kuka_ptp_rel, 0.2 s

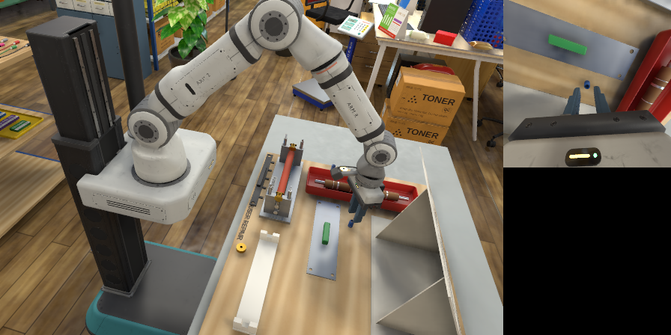R joints -1 39 99 0 41 -20, 620 13 64, 1 0 -100, -37 93 0, 25. Torso joints 484. Base. Camera 439 -695 733, -13 77 -63, 97 23 7

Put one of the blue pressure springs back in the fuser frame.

PTP_REL {A1 0.12, A2 0.70, A3 0.12, A4 0.00, A5 -0.81, A6 -0.12}
